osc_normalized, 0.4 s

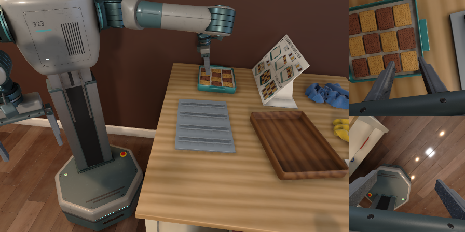R 496 -164 264, 0 0 -100, 0 -100 0, 128. L 114 724 127, 6 22 -97, 82 -57 -8, 51. Base. Camera 1077 -31 774, -67 38 -64, 47 88 3

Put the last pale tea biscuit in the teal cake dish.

[0.000, 0.000, 0.000, 0.000, 0.000, 0.000, -1.00, 0.004, 0.007, 0.111, 0.091, -0.063, -0.005, 0.20, 0.000, 0.000, 0.000]
